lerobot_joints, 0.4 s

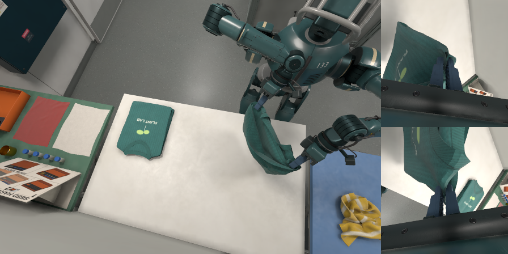R joints 142 31 -103 126 -75 90 21, 366 -119 1187, 49 -20 -85, 78 -33 53, 7. L joints 115 31 -92 92 93 -74 -52, 548 65 1192, 47 -24 -85, 76 -38 53, 6. Torso joints 417. Base. Camera 784 -199 1886, -30 -19 -93, -40 92 -6
{"right_j1.pos": 141.9, "right_j2.pos": 30.8, "right_j3.pos": -103.2, "right_j4.pos": 125.7, "right_j5.pos": -75.3, "right_j6.pos": 89.7, "right_j7.pos": 21.0, "right_grip.pos": 6, "left_j1.pos": 115.5, "left_j2.pos": 30.6, "left_j3.pos": -92.2, "left_j4.pos": 92.4, "left_j5.pos": 93.3, "left_j6.pos": -73.8, "left_j7.pos": -52.3, "left_grip.pos": 6, "t1.pos": 416.8, "forward.pos": 0.0, "left.pos": 0.0, "turn_left.pos": 0.0}

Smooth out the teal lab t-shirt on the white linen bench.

{"right_j1.pos": 142.7, "right_j2.pos": 32.2, "right_j3.pos": -104.0, "right_j4.pos": 126.8, "right_j5.pos": -74.4, "right_j6.pos": 91.4, "right_j7.pos": 24.0, "right_grip.pos": 7, "left_j1.pos": 113.4, "left_j2.pos": 24.7, "left_j3.pos": -90.9, "left_j4.pos": 86.0, "left_j5.pos": 93.5, "left_j6.pos": -72.6, "left_j7.pos": -57.8, "left_grip.pos": 5, "t1.pos": 416.8, "forward.pos": 0.0, "left.pos": -0.1, "turn_left.pos": 0.0}
